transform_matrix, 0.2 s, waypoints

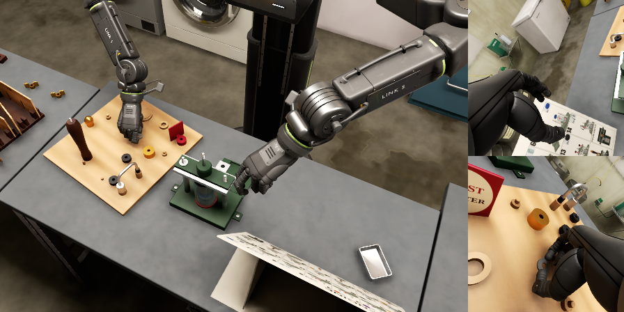R 389 -248 10, 0 0 -100, 94 34 0, 8, tips 14 23 91, 15 52 92, 5 36 62, -9 34 56, -18 32 50. L 558 204 321, 0 0 -100, -76 64 0, 50, tips 12 -8 104, 20 -70 106, 5 -71 105, -8 -34 56, -18 -33 50. Base. Camera 964 340 985, -53 -25 -81, -45 89 2
right matrix: -0.344 0.939 -0.001 0.389 0.939 0.344 -0.001 -0.248 0.000 -0.001 -1.000 0.010; gripper: 0.008; thumb: 0.014 0.023 0.091; index: 0.015 0.052 0.092; middle: 0.005 0.036 0.062; ring: -0.009 0.034 0.056; little: -0.018 0.032 0.050
left matrix: -0.645 -0.764 -0.002 0.558 -0.764 0.645 0.002 0.204 0.000 0.003 -1.000 0.321; gripper: 0.050; thumb: 0.012 -0.008 0.104; index: 0.020 -0.070 0.106; middle: 0.005 -0.071 0.105; ring: -0.008 -0.034 0.056; little: -0.018 -0.033 0.050
base: 0.000 0.000 0.000

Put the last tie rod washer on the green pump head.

right matrix: -0.344 0.939 -0.002 0.389 0.939 0.344 -0.001 -0.249 0.000 -0.003 -1.000 0.009; gripper: 0.005; thumb: 0.015 0.026 0.089; index: 0.016 0.049 0.090; middle: 0.005 0.036 0.059; ring: -0.009 0.034 0.053; little: -0.017 0.033 0.048
left thumb: 0.013 -0.008 0.104; little: -0.017 -0.032 0.049
